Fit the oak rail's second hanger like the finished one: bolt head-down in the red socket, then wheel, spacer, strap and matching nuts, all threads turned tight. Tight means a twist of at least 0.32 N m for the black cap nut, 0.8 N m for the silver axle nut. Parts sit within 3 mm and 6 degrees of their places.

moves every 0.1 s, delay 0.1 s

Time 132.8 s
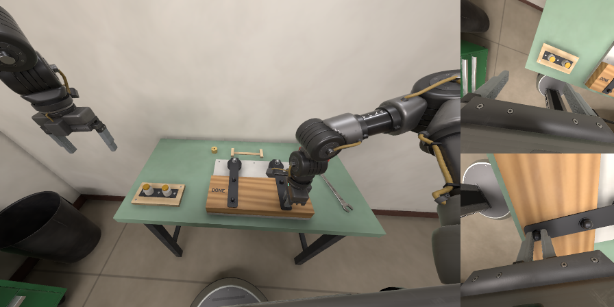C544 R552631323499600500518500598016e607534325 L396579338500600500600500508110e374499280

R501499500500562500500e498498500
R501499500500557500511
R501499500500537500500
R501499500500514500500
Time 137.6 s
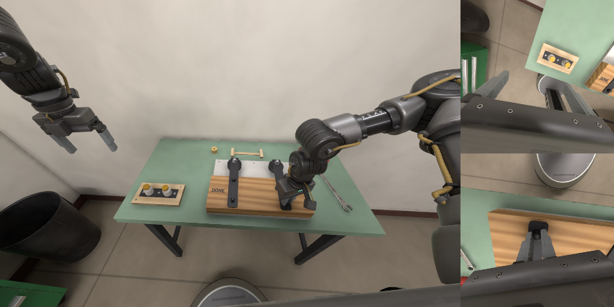C544 R553631323500600500402500481016e607535326 L396579338500600500600500508110e374499281

R500500500500560500500
R501500500500560500500
R501500500500560500500e500499499
R501500500500561499500
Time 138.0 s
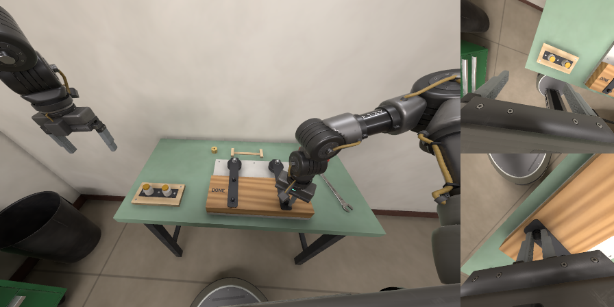C544 R553631323500600500416500554016e607535326 L396579338500600500600500508110e374499281

R501500500500560499500
R501500500500560500500e499500500
R501500500500560500500
R501500500500560500500
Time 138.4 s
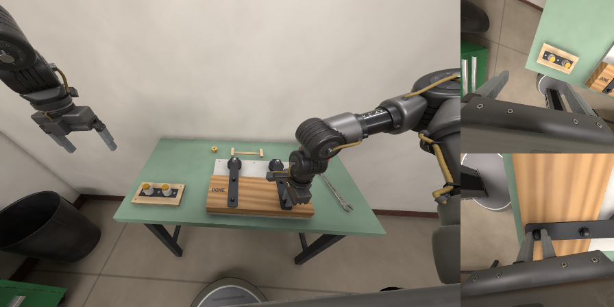C544 R553631323500600500487500599016e607534326 L396579338500600500600500508110e374498280

R501500500500560500500e498500500
R501500500500560499500
R501500500500557499511
R501500500500536500500
